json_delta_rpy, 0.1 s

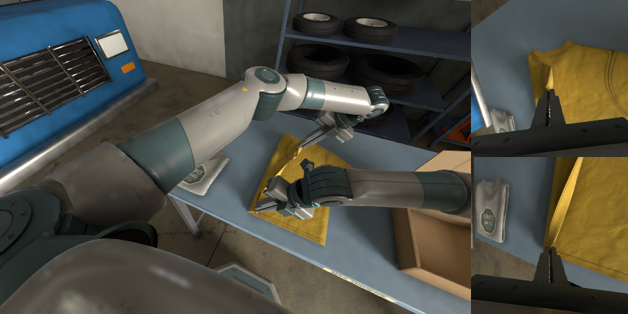R 371 59 36, 0 48 -88, 0 -88 -48, 4. L 684 -9 67, 0 48 -88, 0 -88 -48, 3. Base. Head 25 50. Camera 126 31 576, 58 27 -77, 42 -91 0

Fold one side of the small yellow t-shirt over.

{"right": {"position": {"x": 0.7, "y": -1.2, "z": -1.9}, "rotation": {"roll": 0.3, "pitch": 0.0, "yaw": 0.1}, "grip": 0.00}, "left": {"position": {"x": 0.1, "y": -3.9, "z": -7.4}, "rotation": {"roll": 0.6, "pitch": 0.0, "yaw": 0.1}, "grip": 0.02}}
